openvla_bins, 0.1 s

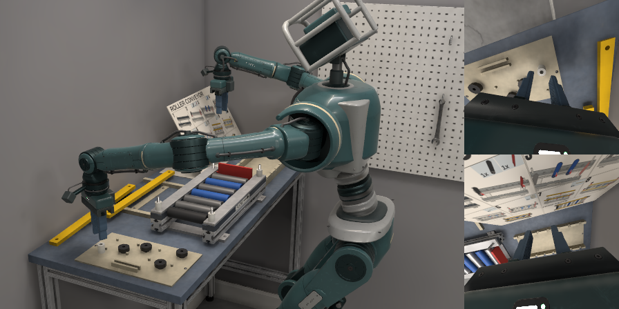R -39 -174 2134, -1 94 35, 42 -31 85, 38. L -360 211 1512, -1 94 34, -58 -28 76, 32. Base. Camera 1586, 1 -94 -34

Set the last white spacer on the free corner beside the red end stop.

128 128 128 128 128 128 88 128 129 129 128 128 128 74 128 128 128
